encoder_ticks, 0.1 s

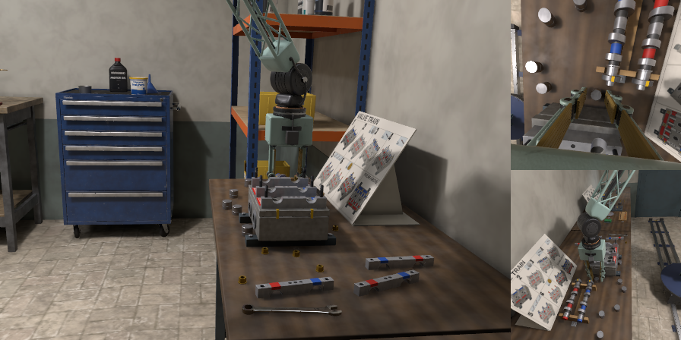R joints 58 64 76 0 39 -58, 529 -794 42, 0 0 -100, 0 -100 0, 48. Torso joints 224. Base. Camera -716 -543 427, 96 -13 -23, -12 -99 3
2706,2778,2917,2047,2497,1389,48,224,0,0,2048

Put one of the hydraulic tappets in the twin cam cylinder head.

2705,2778,2918,2046,2496,1384,18,224,0,0,2048
